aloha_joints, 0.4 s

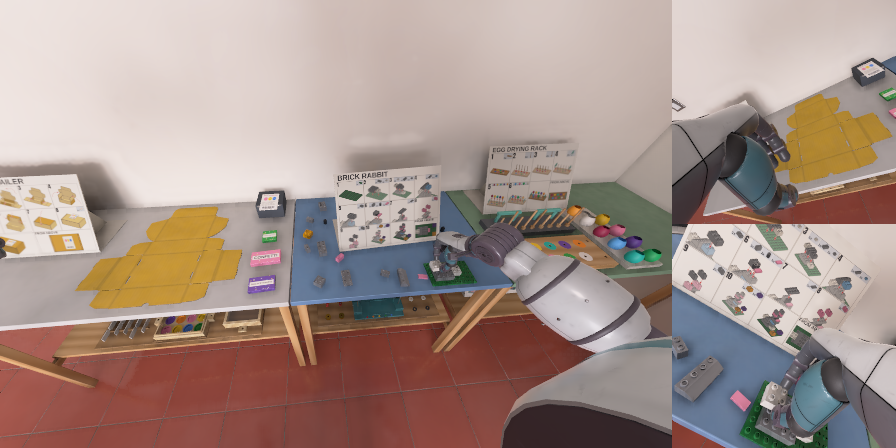R joints -6 53 15 119 35 -63 32, 512 -523 69, 0 0 -100, 97 -24 0, 12, tips 21 35 153, 23 81 155, 9 55 79. L joints 119 90 -92 121 75 -66 34, 589 478 394, 1 0 -100, -100 0 -1, 36, tips 21 -30 154, 30 -86 154, 5 -87 154. Torso joints 515. Base. Camera 169 -27 711, 69 -23 -69, -32 -95 0
[2.077, 1.577, -1.601, 2.103, 1.307, -1.149, 0.587, 0.30, 0.021, -0.030, 0.154, 0.030, -0.086, 0.154, 0.005, -0.087, 0.154, -0.112, 0.926, 0.263, 2.080, 0.619, -1.094, 0.563, 0.10, 0.021, 0.035, 0.153, 0.023, 0.081, 0.155, 0.009, 0.055, 0.079, 0.515, 0.000, 0.000, 0.000]

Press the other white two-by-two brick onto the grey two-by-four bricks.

[2.076, 1.578, -1.601, 2.103, 1.307, -1.149, 0.587, 0.30, 0.021, -0.030, 0.154, 0.030, -0.087, 0.154, 0.005, -0.087, 0.154, -0.107, 0.895, 0.256, 2.089, 0.558, -1.116, 0.611, 0.00, 0.023, 0.055, 0.147, 0.026, 0.063, 0.149, 0.009, 0.055, 0.079, 0.515, 0.000, 0.000, 0.000]
